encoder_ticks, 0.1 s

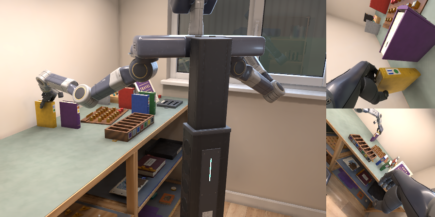R joints 80 64 -51 110 98 -98 -39, 385 -296 264, 14 0 -99, 46 88 7, 42, tips 15 18 124, 21 75 125, 4 75 125, -12 76 122, -28 78 109. L joints 59 66 -35 36 63 -58 -92, 597 649 126, 31 47 -83, -84 55 0, 26, tips 15 -19 125, 15 -75 125, 6 -44 73, -10 -40 66, -21 -39 59. Torso joints 626. Base. Camera -1167 517 590, 92 -29 -28, -30 -95 2
2959,2779,1473,3301,3166,930,1604,42,15,18,124,21,75,125,4,75,125,-12,76,122,-28,78,109,2720,2795,1655,2457,2766,1390,997,26,15,-19,125,15,-75,125,6,-44,73,-10,-40,66,-21,-39,59,626,0,0,2048

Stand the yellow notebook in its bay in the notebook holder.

2958,2779,1472,3300,3165,931,1604,42,15,18,124,21,75,125,4,75,125,-12,76,122,-27,78,110,2719,2795,1655,2454,2765,1390,996,17,15,-29,125,15,-67,125,6,-44,74,-10,-40,66,-21,-39,60,625,0,0,2048
